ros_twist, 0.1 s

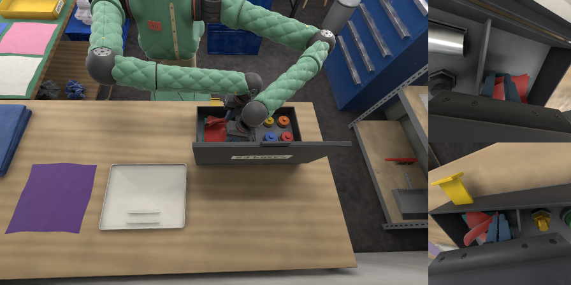R 620 316 39, 11 -31 -95, 0 95 -31, 2. L 742 316 39, 7 -31 -95, 0 -95 31, 20. Base. Camera 1109 208 825, -42 5 -91, 2 100 4

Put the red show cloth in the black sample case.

right_twist: {linear: {x: 0.000, y: 0.000, z: 0.000}, angular: {x: 0.00, y: 0.00, z: 0.00}}
right_gripper: {position: 0.000}
left_twist: {linear: {x: 0.000, y: 0.000, z: 0.000}, angular: {x: 0.00, y: 0.00, z: 0.00}}
left_gripper: {position: 0.020}
cmd_vel: {linear: {x: 0.000, y: 0.000}, angular: {z: 0.00}}
